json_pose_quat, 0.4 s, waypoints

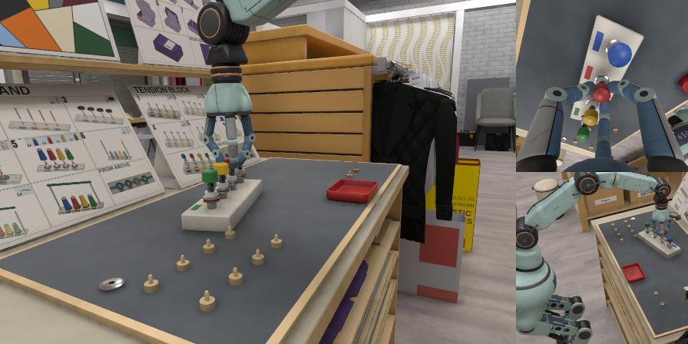R 611 -65 101, 0 0 -100, -99 -11 0, 22, tips 0 -20 147, 17 9 147, -13 13 146. Base. Camera 228 502 221, 48 -85 -21, -87 -49 -4
{"arm": {"position": [0.611, -0.065, 0.101], "rotation": [0.000, -0.746, 0.666, 0.000], "gripper": 0.022, "thumb": [0.000, -0.020, 0.147], "index": [0.017, 0.009, 0.147], "middle": [-0.013, 0.013, 0.146]}, "base": [0.000, 0.000, 0.000]}

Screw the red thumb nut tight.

{"arm": {"position": [0.612, -0.065, 0.101], "rotation": [0.000, -0.744, 0.668, 0.001], "gripper": 0.031, "thumb": [0.000, -0.024, 0.147], "index": [0.020, 0.011, 0.147], "middle": [-0.017, 0.014, 0.146]}}
